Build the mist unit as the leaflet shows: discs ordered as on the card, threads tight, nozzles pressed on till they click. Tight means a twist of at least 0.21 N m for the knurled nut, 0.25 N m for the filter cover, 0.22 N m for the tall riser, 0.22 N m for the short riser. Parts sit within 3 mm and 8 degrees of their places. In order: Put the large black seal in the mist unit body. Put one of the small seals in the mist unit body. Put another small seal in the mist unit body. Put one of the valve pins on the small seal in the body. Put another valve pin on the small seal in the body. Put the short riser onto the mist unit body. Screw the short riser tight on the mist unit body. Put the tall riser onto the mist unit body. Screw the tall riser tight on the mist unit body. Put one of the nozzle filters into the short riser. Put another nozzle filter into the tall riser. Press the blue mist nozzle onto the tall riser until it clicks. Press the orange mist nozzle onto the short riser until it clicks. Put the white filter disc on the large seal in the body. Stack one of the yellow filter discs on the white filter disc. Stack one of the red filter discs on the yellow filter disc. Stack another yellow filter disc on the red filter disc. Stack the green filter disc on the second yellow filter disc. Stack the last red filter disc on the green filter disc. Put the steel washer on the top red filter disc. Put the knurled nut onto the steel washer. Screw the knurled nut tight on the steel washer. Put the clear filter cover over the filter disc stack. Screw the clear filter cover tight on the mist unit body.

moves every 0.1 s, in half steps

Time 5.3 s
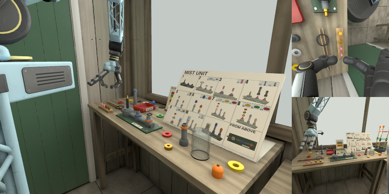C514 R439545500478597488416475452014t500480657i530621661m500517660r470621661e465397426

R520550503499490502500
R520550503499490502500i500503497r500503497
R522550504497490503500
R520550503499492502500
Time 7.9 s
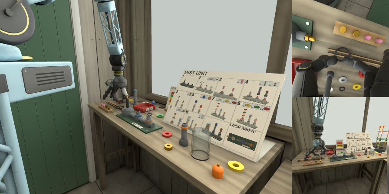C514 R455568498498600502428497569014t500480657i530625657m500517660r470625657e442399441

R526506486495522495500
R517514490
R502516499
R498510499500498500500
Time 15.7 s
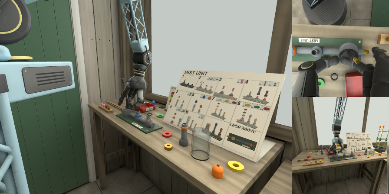C514 R480565457479597485443500582004t500484657i530602672m500512660r470602673e468395423

Ri500518489m500507500r500516490
Ri500517488r500515490
Ri500511491r500511492
Ri500506494r500509493
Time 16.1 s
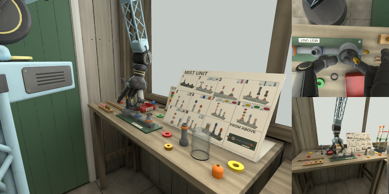C514 R480565457479597485443500582014t500480657i530621660m500517660r470620661e468395423

Ri500504496
R503500505t500500501i500503498
R508500517501500498500i500501500
R513500530506500493500i500501500r500501499
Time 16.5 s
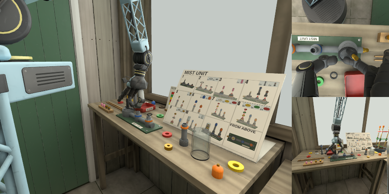C514 R482565460480597486443500582014t500480658i530625657m500518660r470624658e468396423

R515500537510500484500
R517504538513500481500
R518510536516500479500
R516522527514500479500
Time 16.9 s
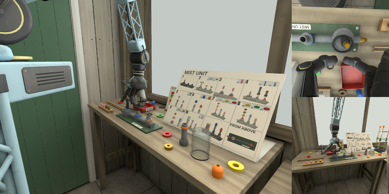C514 R486566468493600496443500582014t500480658i530625657m500518660r470625657e463395426

R507532514511500482500
R497532505507500489500
R491524496
R488512491
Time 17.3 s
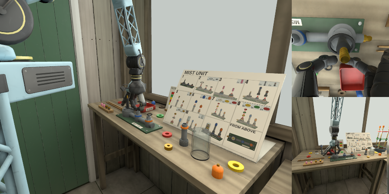C514 R485572468500600499443500582014t500480658i530625657m500518660r470625657e460398430

R490502491
R491494494
R493490494
R493490496
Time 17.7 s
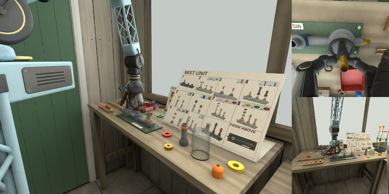C514 R483571467500600500443500582014t500480658i530625657m500518660r470625657e459396430

R493490494
R491490494
R491492496
R493494496
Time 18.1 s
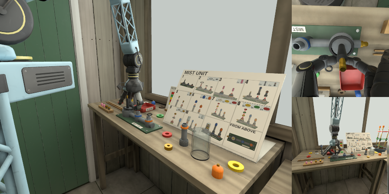C514 R482569466500600500443500582014t500480658i530625657m500518660r470625657e457394429

R495496497
R495498495
R495500497
R497500497
hold
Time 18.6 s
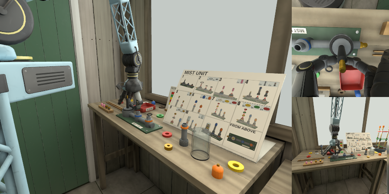C514 R481569465500600500443500582015t500480658i530625657m500518660r470625657e457393428

R498498499
R502496501
R503494503t500501499
hold
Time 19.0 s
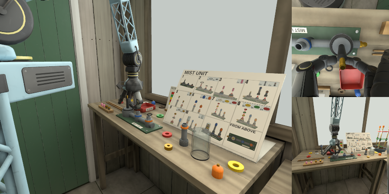C514 R481568466500600500443500582014t500480658i530625657m500518660r470625657e457393428

hold
hold
R511492505505490503500t500496500m500504500
R520484511509478506500t500492500m500507500e545494464
R531484516512468511500t500489501m500510500e561500456
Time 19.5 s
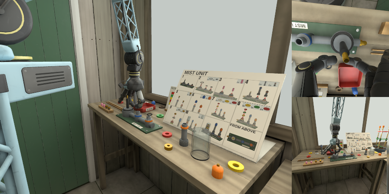C514 R483566467498600502437497577020t500478658i530625657m500521660r470625657e461392424

R534488521515460514500t500488501m500511500e577510452
R538492522516458517500t500488502m500512502e582516449
R538494520514460518500t500488507m500512507e585526452
R532500519512464518500t500488511m500509510e584536456
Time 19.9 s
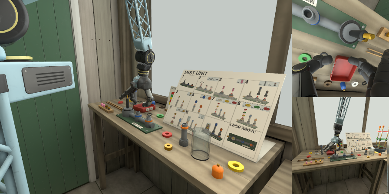C514 R490564472485598509418482554047t500464660i530625657m500535663r470625657e477396415

R521508514507476512500t500488515m500511515
R509514504505490505500t500488512m500507510
R499510502t500488507m500512507
hold
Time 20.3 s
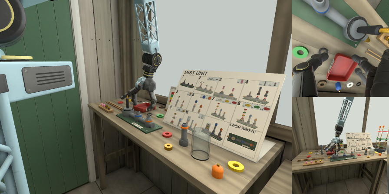C514 R493566474478597511413476543075t500449676i530625657m500547677r470625657e485400412

R501500498500500500500
R500500500
hold
hold
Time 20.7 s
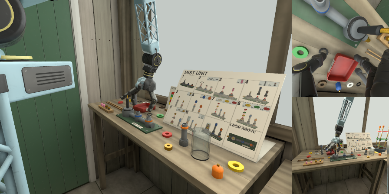C514 R493566473478597511413476543085t500445676i530625657m500553678r470625657e485401412

hold
hold
R500510500
R500520500
R500522500
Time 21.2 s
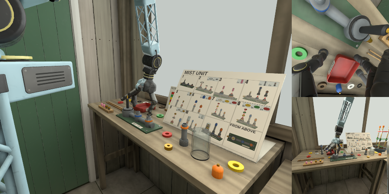C514 R493569474478597511413476543085t500445676i530625657m500553678r470625657e486402412

R500518500
R500514500
R500510500
hold
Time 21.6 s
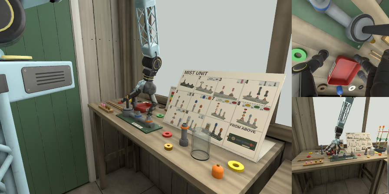C514 R493571473479597510413477544084t500446675i530625657m500553678r470625657e487404414

hold
R489506501
R481506503t500498501
R472506503
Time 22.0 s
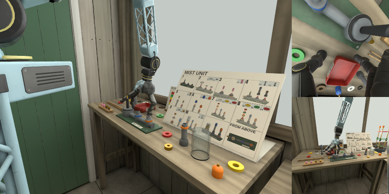C514 R491571474480597510413478543087t500442676i530625657m500553678r470625657e485403415

R472506503
R477506502t500503501
R481508501t500504501
hold
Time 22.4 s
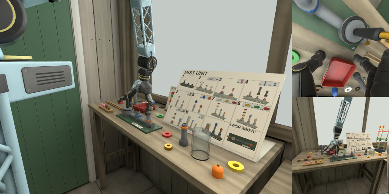C514 R488571475480598510413478543088t500441676i530625657m500553678r470625657e483402416

Rt500505501
Rt500506500
Rt500506500
R494506500t500507500
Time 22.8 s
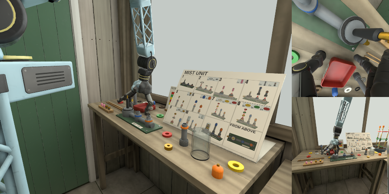C514 R488571475480598510413478543086t500443676i530625657m500553678r470625657e483402416

R496494499
R496480499
R500474500t500501500
R500478500t500498500
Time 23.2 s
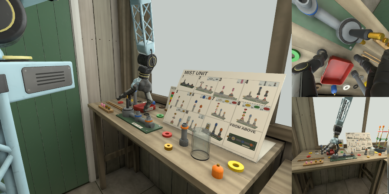C514 R487567475479597511413476543082t500448676i530625657m500553678r470625657e483400414

R500490500t500497500
hold
R500500500
hold
R500496500t500502500m500498500
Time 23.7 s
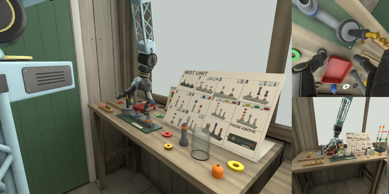C514 R487566474478597511413476543084t500446676i530625657m500553678r470625657e483399413

R500484500t500505500m500495500
R500468500t500509495m500491496
R502454499t500511490m500489491
R507450498500502500500t500512486m500489487
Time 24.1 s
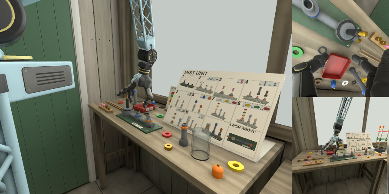C514 R487560474479597511413476543066t500454672i530625657m500544674r470625657e481395410

R512458493498514499500t500511486m500490486
R517466490498530499500t500510490m500490491
R517476490497558497500m500495495
R517484490493584494500m500497498e435466518
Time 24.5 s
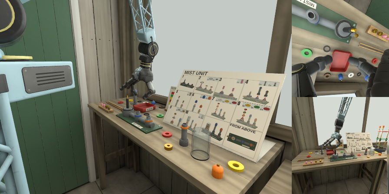C514 R491552473483597515426477564042t500467658i530625657m500532661r470625657e475388407

R513490491491592494500t500502499m500496499e423470532
R512492493491590494500t500500503m500498500e424478538
R515496491493586496500t500497505i500498502m500491497r500497503e427486543
R514498493492582498500t500501501i500499500m500499500r500501500
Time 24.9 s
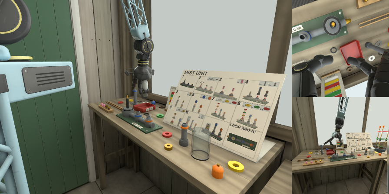C514 R494551471496599516483483597037t500468659i530625657m500528659r470624657e460383414

R512500493490580497500t500502499
R514502493490582499500i500502498r500501499
R514506495492586500500i500503497
R511512497491590502500i500503497
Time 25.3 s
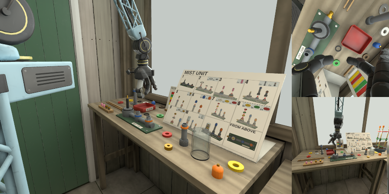C514 R497551469504599510545489589035t500469658i530621660m500528660r470624658e446385425

R509516496491592504500i500505496
R506518500493596504500
R504522499495598505500i500505496e446548562
R502526499495594505500i500504497
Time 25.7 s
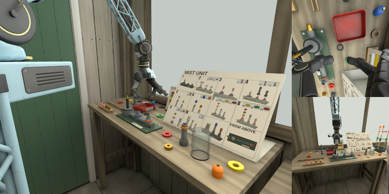C514 R499555469503600502593496537035t500469658i530623658m500528660r470623658e434394438

R502530501497588505500i500502498
R500538500499558504500
R501546498
R501548498500502500500
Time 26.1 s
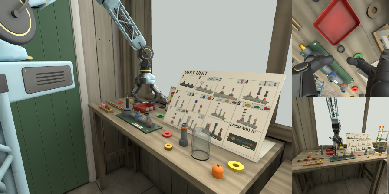C514 R499563469500600500600500494035t500469658i530623659m500528660r470623658e432403446

R498546499
R500536500
R500526500
R500512500
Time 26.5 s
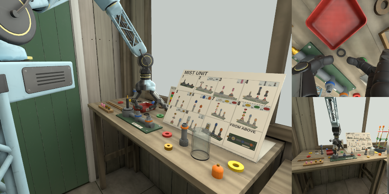C514 R499571469500600500600500494035t500469658i530623659m500528660r470623658e436408449

hold
hold
hold
hold
R502512501
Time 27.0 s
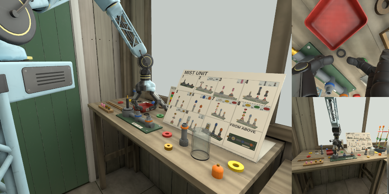C514 R499572469500600500600500494035t500469658i530623659m500528660r470623658e436408449

R504522501
R506526502
R503522503
R502516501
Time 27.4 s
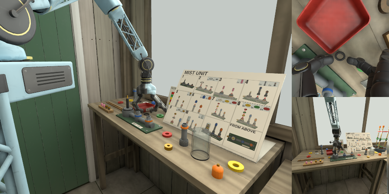C514 R500576469500600500600500494035t500469658i530623659m500528660r470623658e439412450

R500510500
R500504500
R500502500
Re499502502
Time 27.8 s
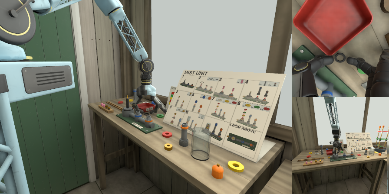C514 R500578469500600500600500494035t500469658i530623659m500528660r470623658e439412451

hold
hold
hold
R500502500
R500504500
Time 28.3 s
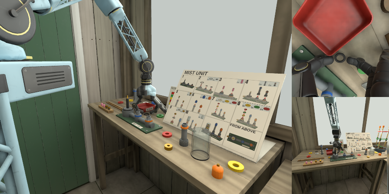C514 R500578469500600500600500494035t500469658i530623659m500528660r470623658e439413451

R500506500
R500504500
R500500500
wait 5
Ri500502498
Rt500504500m500497500
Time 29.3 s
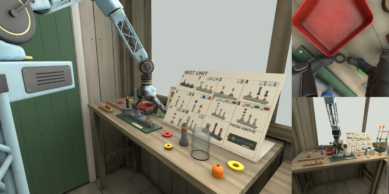C514 R500579469500600500600500494035t500469658i530622659m500528660r470623658e440413451

R500500500502500501500t500505500m500495500
hold
Rt500504500m500496500
Rt500498500m500499500
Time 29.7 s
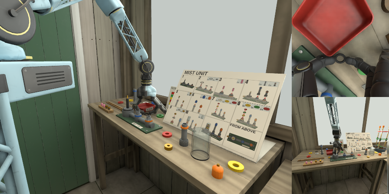C514 R500579469500600501600500494026t500474658i530622659m500524660r470623658e440413451

Rt500500499i500501499m500497499r500499500
Ri500496503m500496498r500495504
Rt500503499i500494505m500495499r500493506
Ri500493505m500496499r500494505
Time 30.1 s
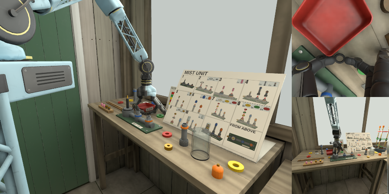C514 R500579469501600501600499494024t500473658i530617664m500521659r470617664e440413451

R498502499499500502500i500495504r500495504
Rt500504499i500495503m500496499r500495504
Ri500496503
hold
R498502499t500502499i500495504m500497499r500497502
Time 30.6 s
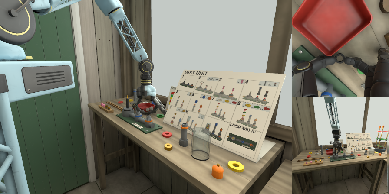C514 R500578469501600501600499494021t500475658i530615665m500520659r470616665e440412451

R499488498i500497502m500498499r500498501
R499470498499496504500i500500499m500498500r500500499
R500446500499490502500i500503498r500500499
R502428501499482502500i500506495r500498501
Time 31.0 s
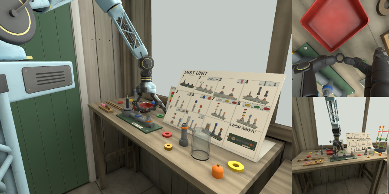C514 R500572469501600500600500497021t500476657i530610669m500520660r470614666e438408448

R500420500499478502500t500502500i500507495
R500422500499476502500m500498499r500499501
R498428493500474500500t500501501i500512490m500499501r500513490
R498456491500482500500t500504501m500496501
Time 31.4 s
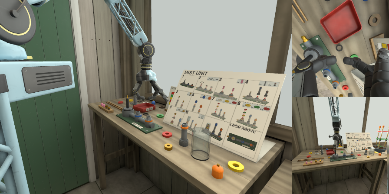C514 R500555469500600501599500516016t500477657i530617663m500517659r470614665e434396440

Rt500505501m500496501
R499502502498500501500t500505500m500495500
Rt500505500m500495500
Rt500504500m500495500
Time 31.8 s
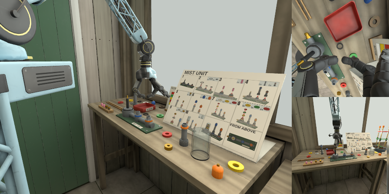C514 R499553468500600500598500518007t500482658i530622660m500512660r470625657e433395439

Rt500504500m500495500
Rt500501500i500503497m500502500
Rt500496500m500508500
Rt500492500m500511500
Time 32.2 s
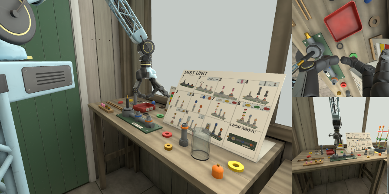C514 R499554468500600500598500518004t500484658i530622659m500512660r470625657e433395440

Rt500489500i500504496m500512500
Rt500488501m500512500
Rm500509500
R500498500t500494500
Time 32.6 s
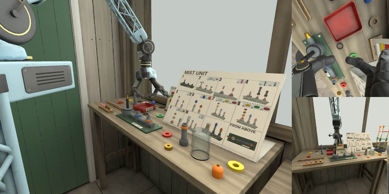C514 R499554468500600500598500518030t500472659i530622660m500526660r470625657e433395440

hold
Rt500499499
hold
hold
R499512502498504499500
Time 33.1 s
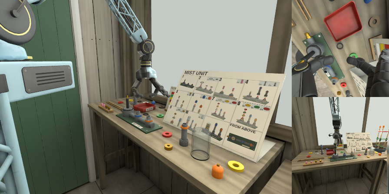C514 R499553468500600500598500518034t500470658i530622660m500528660r470625657e433395439

R498526501496510499500
R497546505492520498500
R497560505490528497500
R497560505490526499500
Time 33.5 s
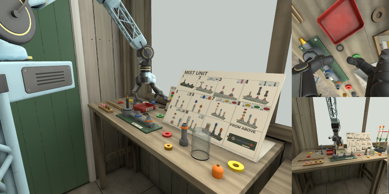C514 R499562469500600495600500504034t500470658i530622660m500528660r470625657e431404447

R497550503492520500500
R499534502496512499500
R500522500
hold
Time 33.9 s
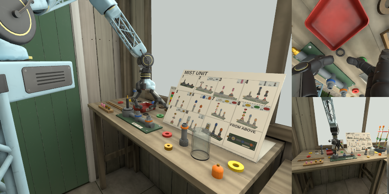C514 R498571470499600491600500494034t500470658i530622660m500528660r470625657e431412453

hold
R500500500
hold
hold
hold
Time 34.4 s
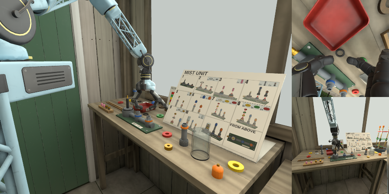C514 R499571469500600491600500494034t500470658i530622660m500528660r470625657e431412453

R500512500
R500526500
R502532501
R499528502
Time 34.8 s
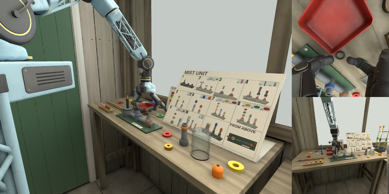C514 R499576470499600491600500494034t500470658i530622660m500528660r470625657e433415454

R500522500
R500516500
hold
Ri500503497
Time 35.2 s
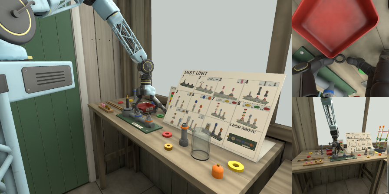C514 R499579470500600491600500494034t500470658i530622659m500528660r470625657e434417455

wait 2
Rt500504500m500497500
Rt500505500m500495500
hold
Rt500501500m500500501
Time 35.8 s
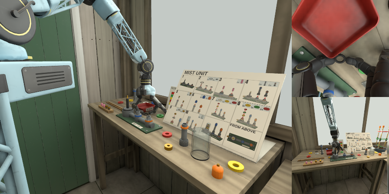C514 R499579470500600491600499494027t500474658i530622659m500524660r470625657e434417455

Ri500501499m500498499r500498502
Rt500501499i500497502m500496498r500493506
Rt500502499i500494505
Ri500492506m500496499r500492506
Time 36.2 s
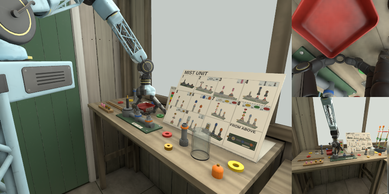C514 R499579470500600491600499494025t500474657i530620661m500522659r470620661e434417455

Rt500503499i500492506r500492506
Ri500492506r500492506
Rt500503499r500492505
R498496499i500495504r500492505
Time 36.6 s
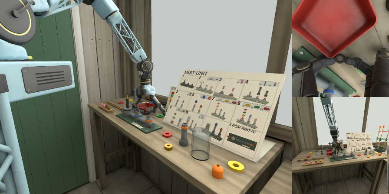C514 R499578470502600492600498494022t500475657i530616664m500521659r470611668e433417455

R498482499i500496503m500498500r500495503e495492497
R498460499498492506500t500501500i500499501r500497502
R500436500499484504500i500503498r500501499
R502424501499476502500t500501500i500506496r500503498
